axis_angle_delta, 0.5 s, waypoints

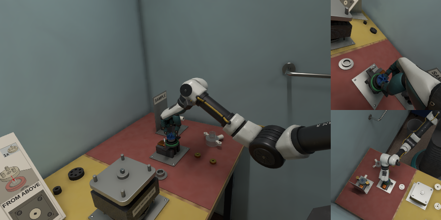R 635 -336 104, 1 2 -100, 94 34 2, 4, tips 15 32 124, 16 58 126, 6 45 63, -10 43 56, -22 41 51. Base. Camera 232 261 526, 53 -75 -40, -83 -55 -7

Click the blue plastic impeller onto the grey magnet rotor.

position: 0.0 0.0 -1.5; rotation: -0.53 0.73 -0.43 0.1; gripper: 0.0; thumb: 0.2 1.6 -0.6; index: 0.2 -1.6 -0.6; middle: 0.0 0.0 0.0; ring: 0.0 0.0 0.0; little: 0.1 -0.1 0.0
base: 0.0 0.0 0.0
